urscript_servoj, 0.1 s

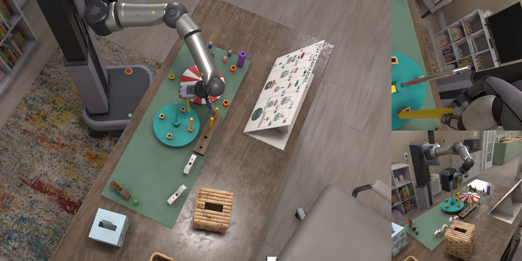R joints 105 4 -70 72 43 -105 114, 374 -418 241, 5 25 -97, -99 17 -1, 0, tips 12 30 105, 14 49 106, 6 37 56, -8 35 49. Torso joints 818. Base. Camera 295 -1092 1671, 6 35 -93, 100 -8 4
servoj([1.8286, 0.0680, -1.2232, 1.2542, 0.7526, -1.8333, 1.9933])
rq_move(254)
set_thumb([0.012, 0.030, 0.105])
set_index([0.014, 0.049, 0.106])
set_middle([0.006, 0.037, 0.056])
set_ring([-0.008, 0.035, 0.049])
set_torso([0.818])
set_base([0.000, 0.000, 0.0000])

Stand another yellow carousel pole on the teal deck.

servoj([1.9113, 0.0857, -1.1358, 1.3815, 0.7853, -1.8160, 2.2217])
rq_move(255)
set_thumb([0.013, 0.036, 0.103])
set_index([0.014, 0.043, 0.103])
set_ring([-0.008, 0.035, 0.050])
set_base([0.000, 0.000, -0.0003])
